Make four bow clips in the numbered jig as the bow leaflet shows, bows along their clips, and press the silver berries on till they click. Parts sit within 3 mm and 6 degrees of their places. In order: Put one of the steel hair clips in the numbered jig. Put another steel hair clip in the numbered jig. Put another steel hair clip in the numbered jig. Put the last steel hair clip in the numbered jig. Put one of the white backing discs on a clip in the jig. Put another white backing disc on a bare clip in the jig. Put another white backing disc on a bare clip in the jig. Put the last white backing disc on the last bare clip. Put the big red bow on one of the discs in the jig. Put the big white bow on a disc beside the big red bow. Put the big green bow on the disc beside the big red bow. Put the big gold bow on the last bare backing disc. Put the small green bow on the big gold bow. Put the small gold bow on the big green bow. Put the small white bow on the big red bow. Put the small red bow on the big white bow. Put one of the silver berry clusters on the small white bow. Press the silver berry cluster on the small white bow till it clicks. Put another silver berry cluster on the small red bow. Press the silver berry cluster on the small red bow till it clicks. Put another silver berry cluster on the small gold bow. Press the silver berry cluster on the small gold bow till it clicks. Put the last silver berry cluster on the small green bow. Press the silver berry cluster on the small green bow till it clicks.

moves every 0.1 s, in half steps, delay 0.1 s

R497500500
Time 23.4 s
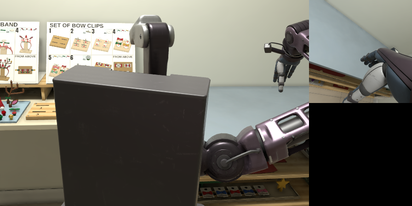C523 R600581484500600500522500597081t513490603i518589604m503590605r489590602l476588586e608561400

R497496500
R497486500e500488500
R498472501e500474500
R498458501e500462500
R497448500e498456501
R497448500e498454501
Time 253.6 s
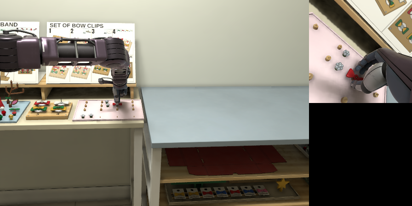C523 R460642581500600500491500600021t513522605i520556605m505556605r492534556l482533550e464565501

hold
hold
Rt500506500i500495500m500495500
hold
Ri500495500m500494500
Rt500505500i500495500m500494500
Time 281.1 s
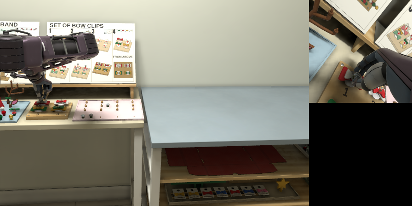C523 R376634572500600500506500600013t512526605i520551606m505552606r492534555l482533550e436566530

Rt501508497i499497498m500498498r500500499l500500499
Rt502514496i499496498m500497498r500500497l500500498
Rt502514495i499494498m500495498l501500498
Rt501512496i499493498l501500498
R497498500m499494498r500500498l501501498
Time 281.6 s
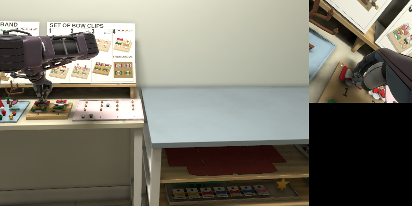C523 R376634572500600500506500600010t513529604i520551606m506552605r492533553l482533548e436566530

R497496500r500500498
R497494500r500500498l500500498
R499494498
Rr500500498l500500498
hold
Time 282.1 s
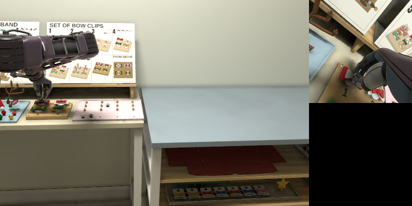C523 R376633572500600500506500600010t512528604i520551606m505551605r492533550l482533545e436566530

hold
R497502500r500501498l500501499
R497506500
hold
R499502498
Rr499501499l500501499
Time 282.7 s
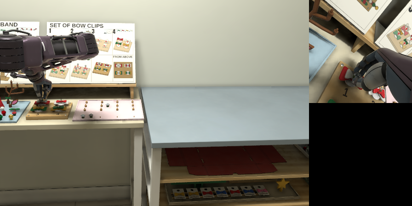C523 R376634572500600500506500600010t512528604i520551606m505551605r492534548l482535543e436566530

hold
hold
Rt501506498i499496499m500497499
Rt500499500i500499500m500499500r501499500l500499501
Rt500498500i500502500m500502500
Rt500497500i500505500m500505500
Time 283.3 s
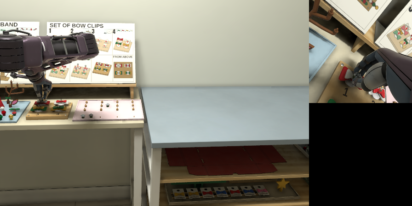C523 R376634572500600500506500600012t512526605i520551606m505552605r492535547l482535543e436566530

Rt500497500i500505500m500505500
Rt500497500i500505500m500503500r500500501
Ri500502500r500499502l500500501
Rr499500504l501499505
Rr499500504l501499504
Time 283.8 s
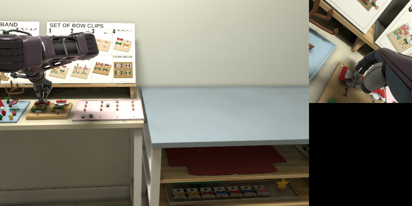C523 R376634572500600500506500600021t512523604i520557606m505556605r492534548l481534544e436566530

R497498500r499501505l500500502
R497494500r500501503l500500501
R497488500r500500503l500500501
R499482498
R499480498l500500501
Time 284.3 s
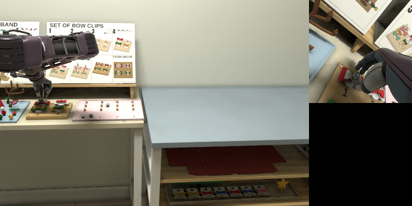C523 R376633572500600500506500600021t512523604i520557606m505556605r491534554l482534548e436565530

R499484498r500500501
hold
hold
hold
R521500501t501497500i500502500m500502500
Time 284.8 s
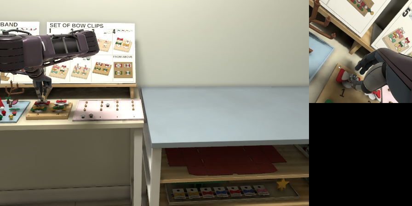C523 R376630572500600500506500600021t512523604i520557606m505556605r491534555l482534549e437564530

R548502505e533492478
R578506506e550488464
R594508508e561486452
R603508509
R607508510500502500500
